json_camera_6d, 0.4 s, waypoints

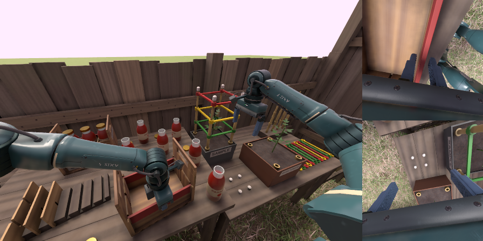R 291 25 555, 0 87 49, -34 -46 82, 110. L -68 294 438, 1 86 50, 47 44 -77, 26. Base. Camera 564, 0 -87 -50
{"right": {"position": [0.291, 0.025, 0.555], "rotation": [-0.942, 0.166, -0.291, -0.335, -0.465, 0.820], "gripper": 0.110}, "left": {"position": [-0.068, 0.294, 0.438], "rotation": [0.884, -0.244, 0.399, 0.467, 0.441, -0.766], "gripper": 0.026}, "base": [0.000, 0.000, 0.000]}

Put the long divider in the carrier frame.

{"right": {"position": [0.291, 0.025, 0.555], "rotation": [-0.942, 0.166, -0.291, -0.335, -0.465, 0.819], "gripper": 0.110}, "left": {"position": [-0.098, 0.191, 0.377], "rotation": [0.835, -0.287, 0.470, 0.550, 0.416, -0.724], "gripper": 0.026}, "base": [0.000, 0.000, 0.000]}
